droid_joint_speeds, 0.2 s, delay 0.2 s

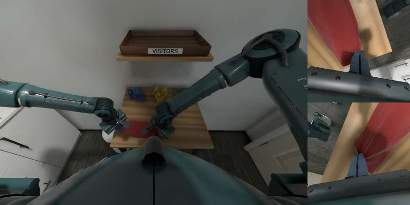R joints 101 10 -130 114 -103 52 -25, 351 -39 31, 11 0 -99, 74 67 8, 2. L joints 93 45 -124 121 68 -60 -50, 369 183 33, 10 -1 -100, -74 67 -8, 2. Torso joints 370. Base. Head 0 48. Camera 108 0 537, 67 0 -74, 0 -100 0

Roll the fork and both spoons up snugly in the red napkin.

[-0.08, 0.08, 0.12, 0.01, -0.02, 0.14, -0.08, 0.89, 0.02, 0.02, -0.02, 0.00, 0.02, 0.03, -0.11, 0.89, -0.026, 0.000, 0.000, 0.00, 0.00, 0.00]
